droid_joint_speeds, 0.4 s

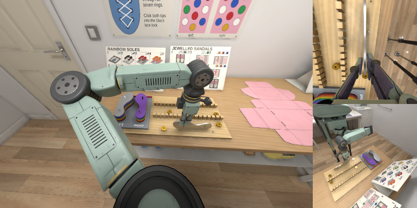R joints -51 108 71 130 64 92 4, 539 -111 87, 0 0 -100, -100 -5 0, 12. Torso joints 584. Base. Head 3 45. Camera 237 4 496, 71 4 -71, 5 -100 0

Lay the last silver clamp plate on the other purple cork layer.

[0.00, 0.00, 0.00, 0.00, 0.00, 0.00, 0.00, 1.00, 0.000, 0.000, 0.000, 0.000, 0.00, 0.00]
